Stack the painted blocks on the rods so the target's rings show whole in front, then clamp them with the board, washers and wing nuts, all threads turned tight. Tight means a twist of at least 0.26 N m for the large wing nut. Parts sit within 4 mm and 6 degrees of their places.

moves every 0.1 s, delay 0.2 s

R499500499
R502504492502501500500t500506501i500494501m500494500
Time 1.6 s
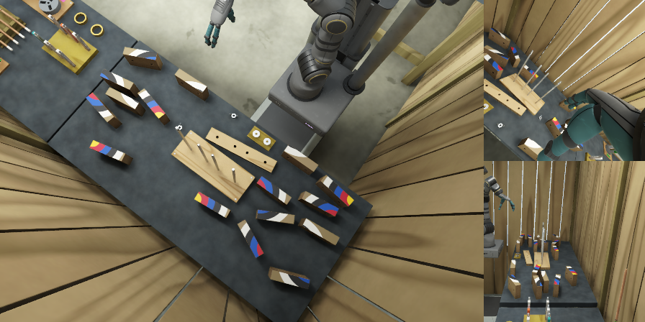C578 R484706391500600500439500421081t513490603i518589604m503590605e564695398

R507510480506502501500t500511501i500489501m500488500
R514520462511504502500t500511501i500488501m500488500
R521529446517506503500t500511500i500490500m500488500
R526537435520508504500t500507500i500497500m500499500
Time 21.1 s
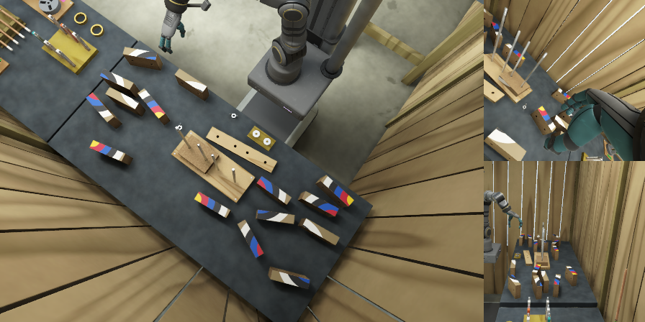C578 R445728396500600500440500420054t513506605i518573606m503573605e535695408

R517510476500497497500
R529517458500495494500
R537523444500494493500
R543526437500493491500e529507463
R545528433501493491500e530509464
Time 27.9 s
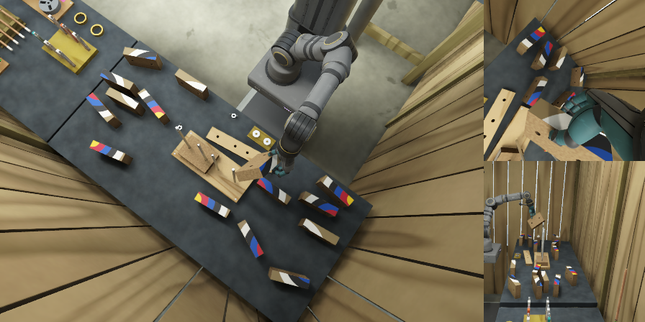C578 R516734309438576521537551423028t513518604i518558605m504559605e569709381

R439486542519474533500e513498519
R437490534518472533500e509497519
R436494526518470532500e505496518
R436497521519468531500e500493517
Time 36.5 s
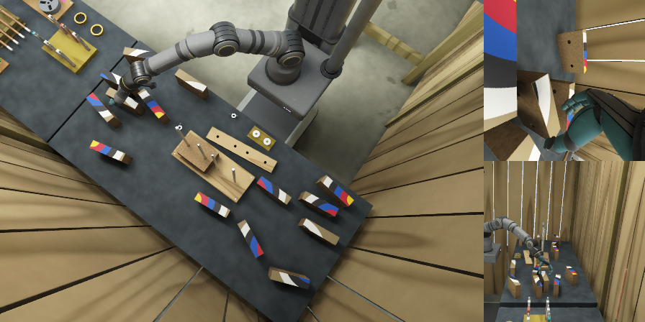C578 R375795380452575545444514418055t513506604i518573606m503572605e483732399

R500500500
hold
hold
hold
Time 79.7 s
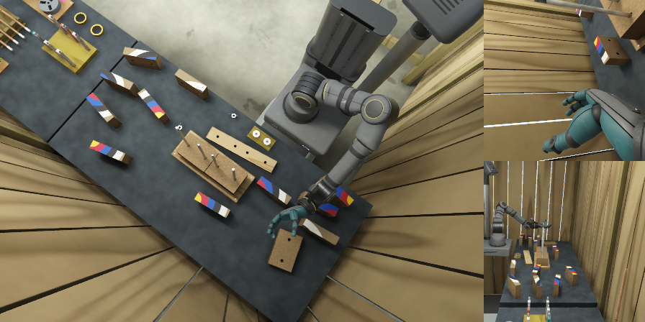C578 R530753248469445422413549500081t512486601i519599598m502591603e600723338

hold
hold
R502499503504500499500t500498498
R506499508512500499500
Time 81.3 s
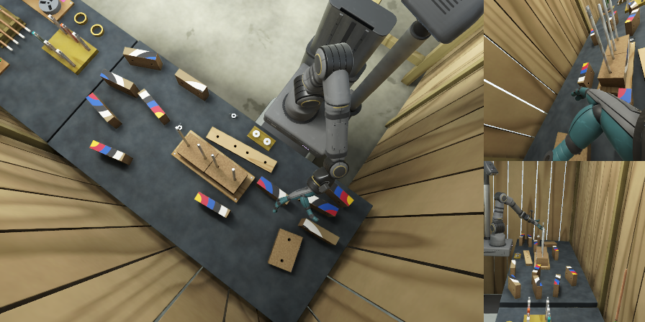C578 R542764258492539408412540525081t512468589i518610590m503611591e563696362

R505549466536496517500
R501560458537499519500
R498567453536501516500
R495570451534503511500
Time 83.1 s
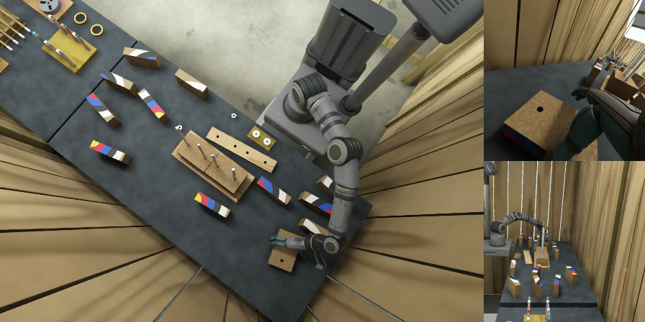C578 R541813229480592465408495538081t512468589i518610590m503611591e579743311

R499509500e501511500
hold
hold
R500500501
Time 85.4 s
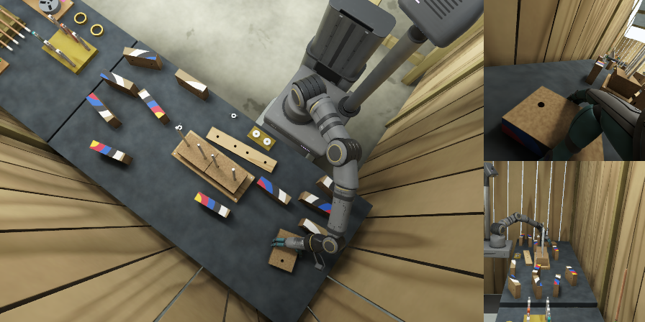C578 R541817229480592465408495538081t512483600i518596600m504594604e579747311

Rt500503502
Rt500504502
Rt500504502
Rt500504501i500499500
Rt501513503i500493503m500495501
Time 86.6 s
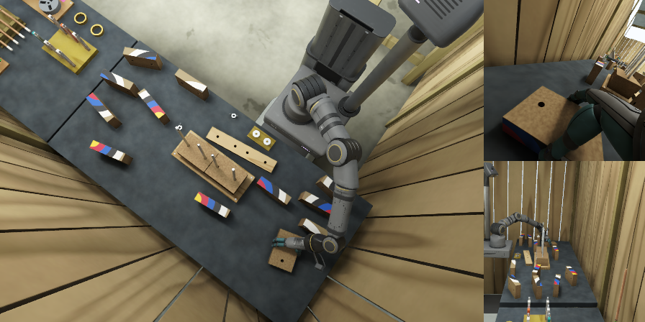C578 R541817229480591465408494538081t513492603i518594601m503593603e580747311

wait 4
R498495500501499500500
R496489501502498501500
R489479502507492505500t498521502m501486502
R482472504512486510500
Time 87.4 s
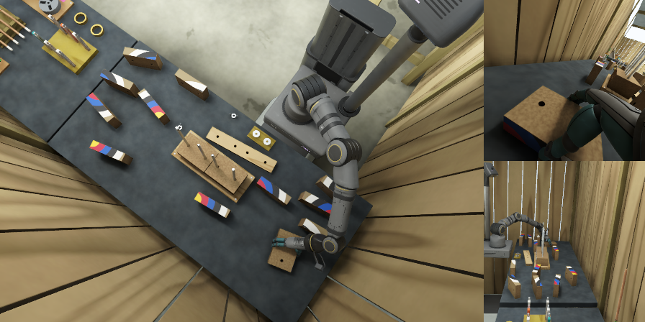C578 R541816229480592466407494537081t513493604i518595600m503594603e579746311

R477471505516481514500
R476476505518479515500
R476481505519478516500
R477484504520478516500
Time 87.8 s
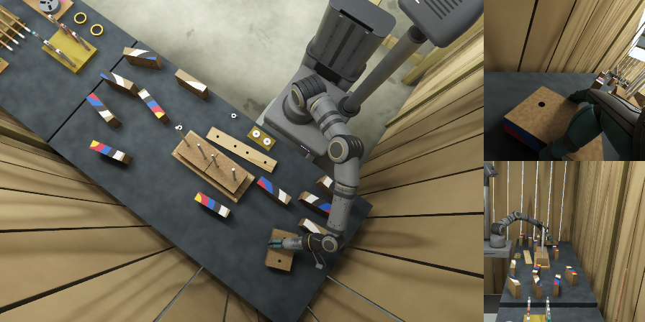C578 R535808231474593475404479519081t512493604i518595600m503594603e580742313

R477486504520478516500
R477486503521478516500
R476487504521479516500
R476488504521479517500
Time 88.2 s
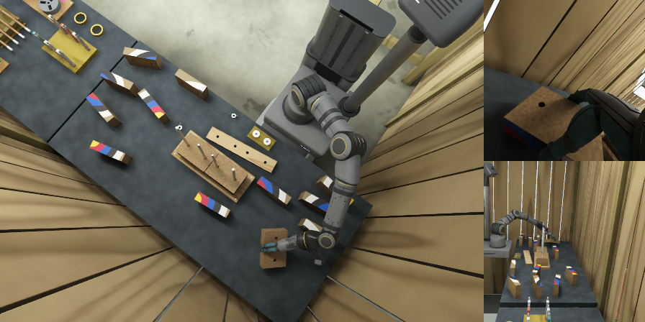C578 R528804232463592488408462490081t512493604i518595600m504594603e581739314

R475489505521479517500e508497505
R474489506521479516500e510498505
R473490507522480516500
R474491508522480516500
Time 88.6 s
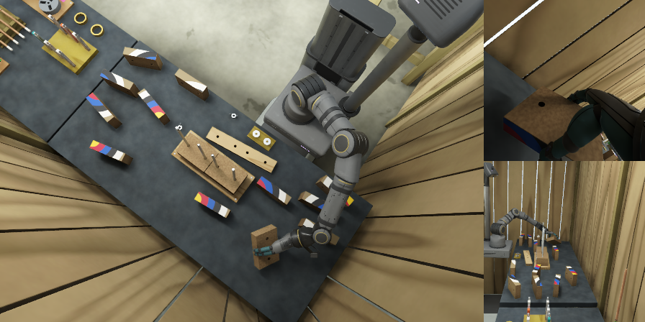C578 R520800234448586498422452461081t512493604i518595600m504594603e582737316

R475493508523481516500
R477495508523481516500
R479496508523481515500t500520502i500484504m500485502
R482498509523481515500
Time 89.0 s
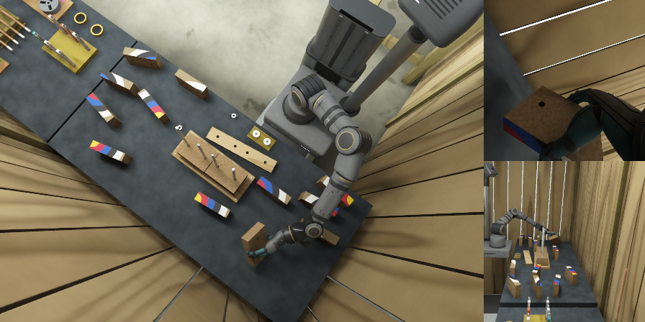C578 R512797236434575505441453434081t512493604i518595600m504594603e584736317

R487499509524481515500
R491500508524482515500
R498501507525482515500
R505503505525483514500
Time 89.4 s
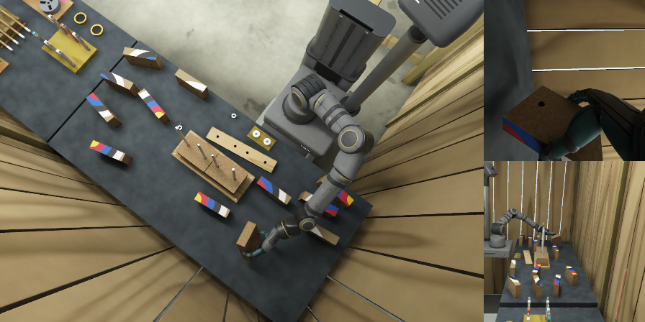C578 R506797239421561508464465414081t513493604i518594600m504594603e587737318

R514506504526483514500
R522509502525484513500
R522514501520488510500
R518516501514492507500
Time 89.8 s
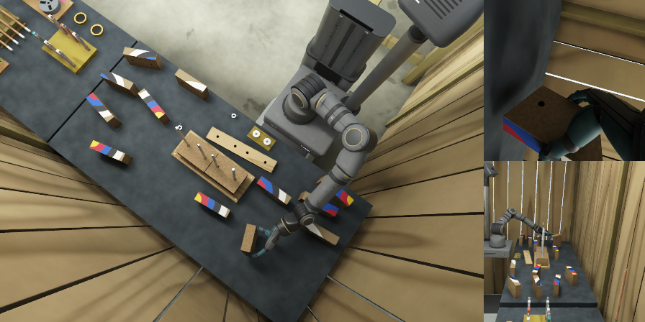C578 R509798240412547507485487402081t513493604i518594600m504594603e590737320

R510513501
hold
R502503500
hold
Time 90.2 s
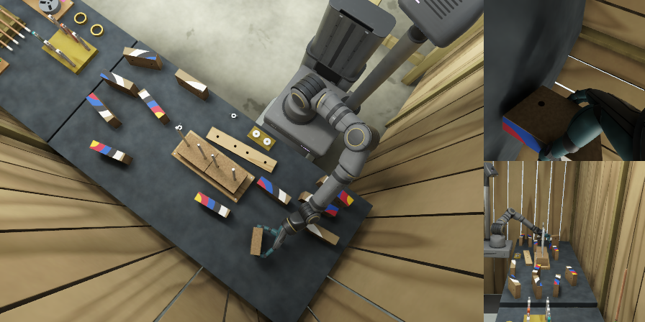C578 R514802240409540506492498400081t513493604i518594600m504594603e591738320

hold
hold
R500500501500500501500
R500502501500500502500
R501504501
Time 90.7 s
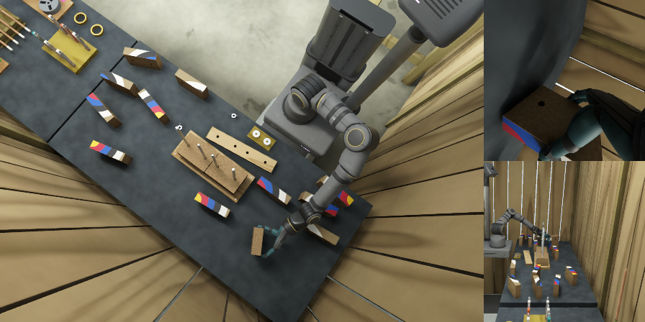C578 R514802240409540506492498400081t513493604i518594600m504594603e591738320

R500506501
R500506501
hold
hold
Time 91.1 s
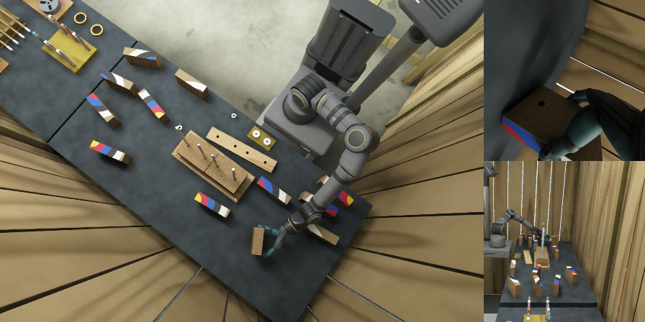C578 R514804240408538507492498400081t513493604i518594600m504594603e592740320

hold
R499500500
Rt498519502m500485502
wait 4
R500499501
hold
hold
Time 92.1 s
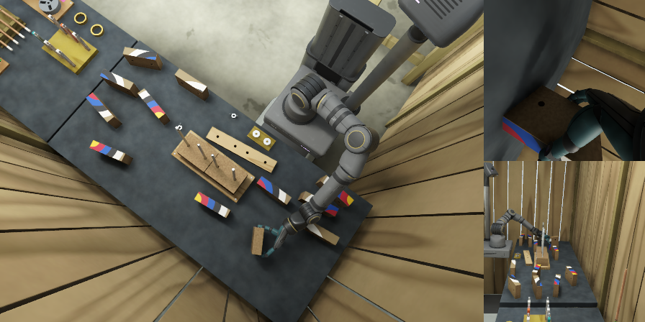C578 R514805240408538506492498400081t513492603i518594600m504594603e592741320

R499499501
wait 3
R499500501t499514502i499488504m500489502
Rt500505501i500496502m500496501
Rt500499500i500501500m500501500
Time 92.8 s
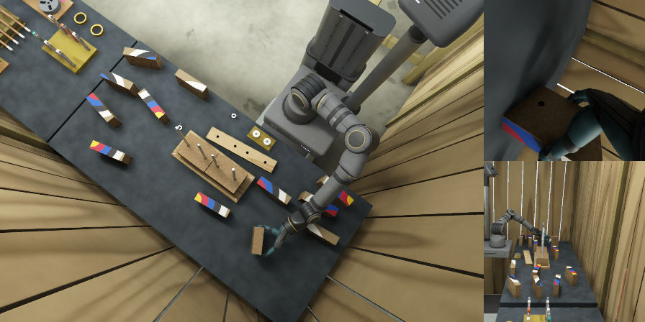C578 R514804241408538506492498400081t513492603i518594600m504594603e592741320

Ri500501499m500501499
Rt499498500i500501499m500501499
Rt500499500i500502498m500502498
Rt500496499i500506496m500505496
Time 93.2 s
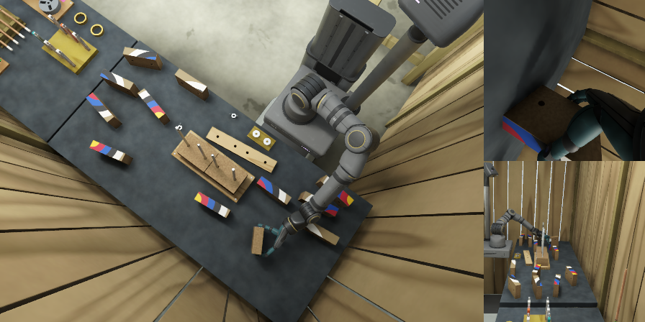C578 R514805241408538506492498400081t513489603i519597599m504596603e592741320

Rt500488494i499513490m499510491
Rt503480486m499514488
Rt499482486i499507494m500511491
Rt499490491m500506496
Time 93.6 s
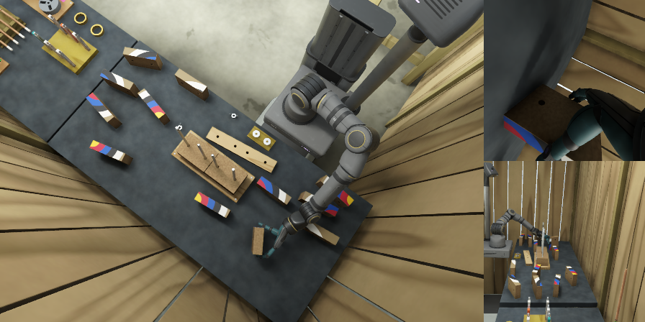C578 R514804241408538506492498400081t513478598i518608591m503605595e592741320

Rt498494494
Rt499498497
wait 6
R499499500
R499498500
R499495500
R499490500
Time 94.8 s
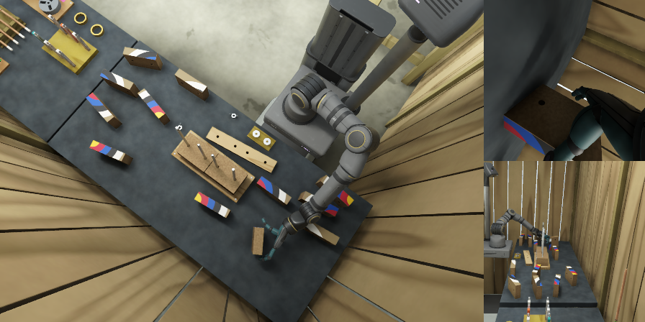C578 R514804241408538506492498400081t513469589i518610589m504611591e592741320

R499475500
R500459500
R499443500
R499436501
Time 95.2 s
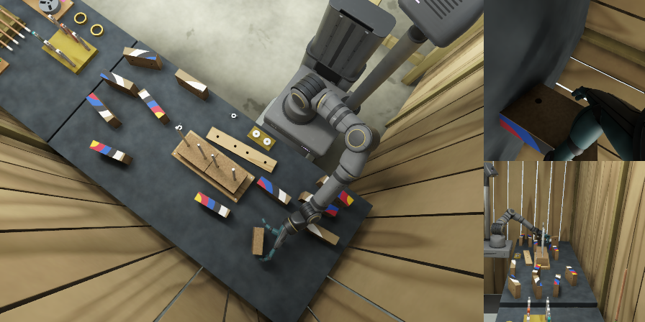C578 R514800240408538506492498400081t513469589i518610589m504611591e591736321

R499449501
hold
hold
hold
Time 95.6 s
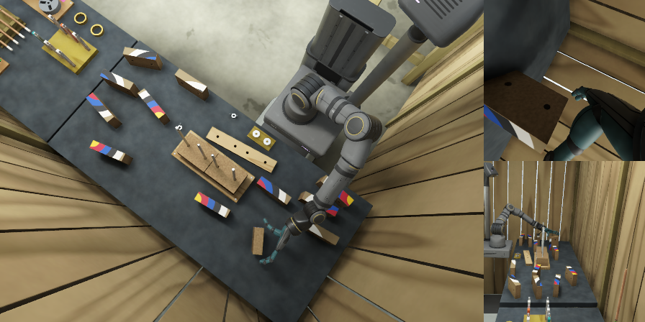C578 R515783241408539506492498400081t512469589i518610589m504611591e587725327

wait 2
Ri500499501m500499500
Rt500504504i500495506m500496503
Rt501510509i500488511m500490508
Rt502516512i500484512m500485511
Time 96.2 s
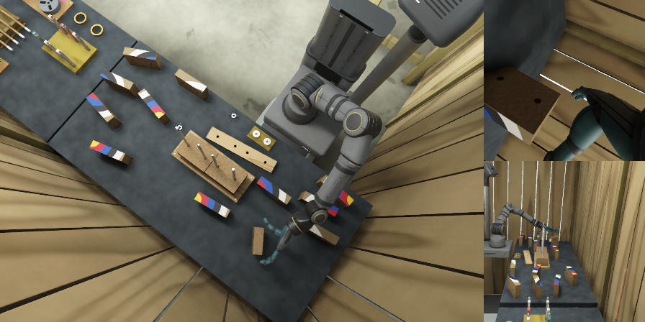C578 R515782241408538506492498400081t512469589i518609590m504611591e587724327

Rt502516510i500483510m500484511
Rt501512507m500487508
hold
hold
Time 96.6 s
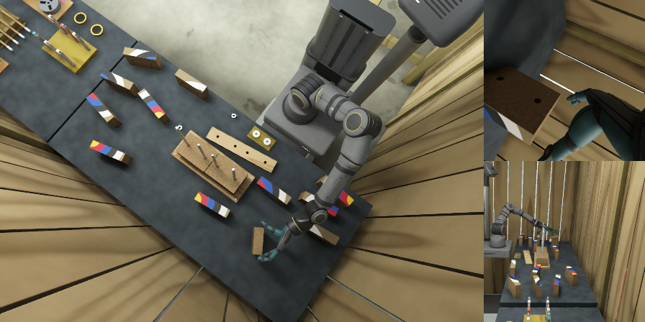C578 R515782241408538506492498400081t514484601i518593603m504595603e587724327

Rt498501500
R498498499501497498500t498506501i500495501m500494500
R497496497504491495500t499511501i500489501m500488500
R495494496507483491500t500516501i500488501
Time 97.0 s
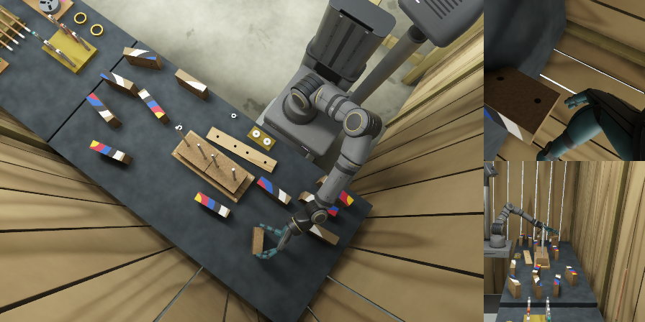C578 R515781240408539506493499400081t513492604i518586605m504587605e587724327

R495492496511475487500t500509501i500489500m500488500
R495492497512470485500t500506500i500496500m500495500
R496493499512470486500t500503500i500496500m500495500e488487509
R497495502511469488500t500506500m499500500e491492505
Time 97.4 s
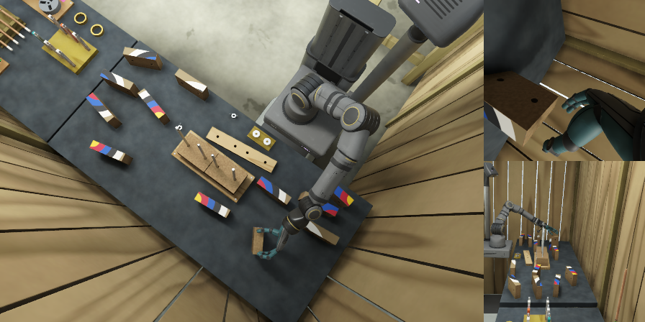C578 R514780238413549491514507401059t513503605i517575605m504575605e582718331

R500495504510466489500t500514499i500492500m500497499
R502496507510462489500t500504500i500498500m500499500
R503499510510460488500t500497500i500501500
R504502512511459489500
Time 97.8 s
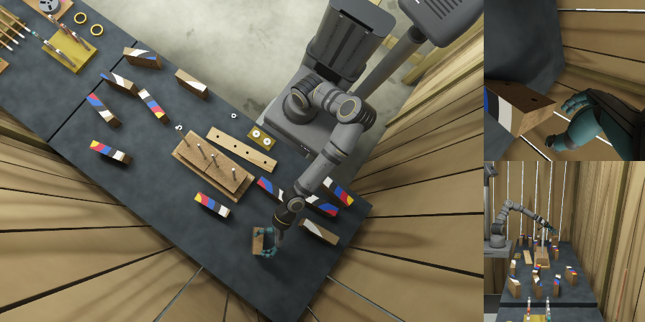C578 R514779238427561469549514414046t513513604i517569606m503573605e578715332

R504506514513459489500
R501508516515459490500
R495510518517460490500
R490513518517465491500
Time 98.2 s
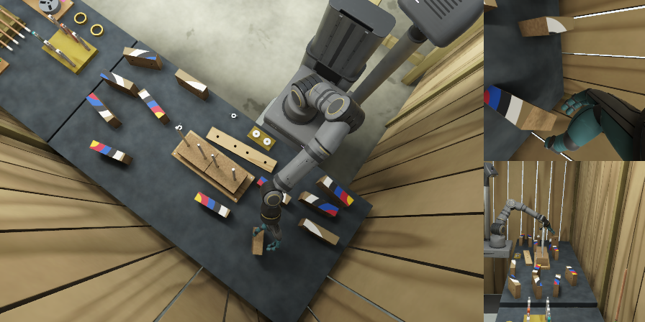C578 R516781242456575450585517450054t513506605i517573606m504573605e568714329

R488518516515472493500
R490519511511481495500
R493514507507489497500
hold
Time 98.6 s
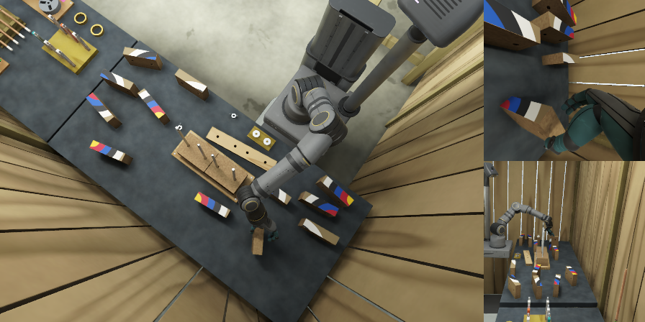C578 R514786247476584452597515479054t513506605i517573605m504573605e558721321

hold
hold
hold
R500507500t500503500i500498500m500497500
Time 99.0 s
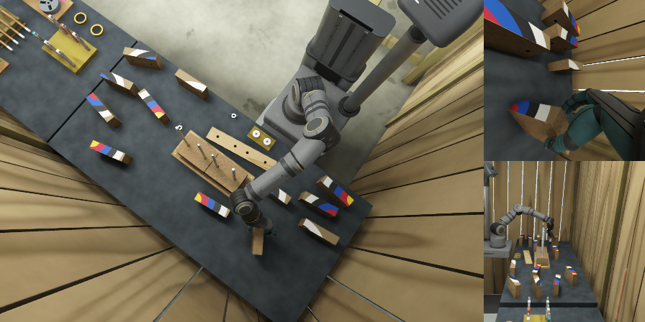C578 R513787247478586453597515482054t513506605i517573605m504573605e556723319

R501514499499500500500t500505500i500496500m500495500
R501518499i500496500m500495500
R500517500t500504500i500496500m500495500
Rt500504500i500495500m500495500
R499506501t500504500i500495500m500495500
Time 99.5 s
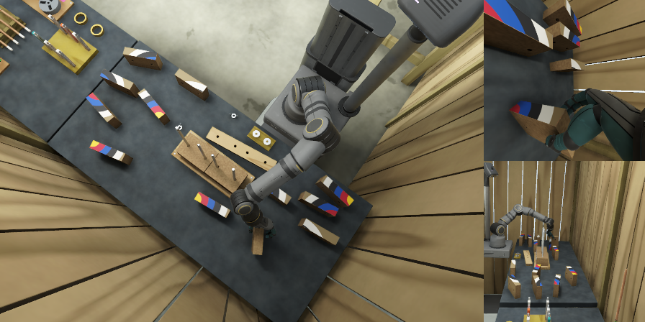C578 R514792247478585453597515482045t513511605i517569605m504568605e556724318

Rt500504500i500495500m500495500
Rt500504500i500495500m500495500
Rt500504500i500495500m500495500
Rt500504500i500494500m500494500
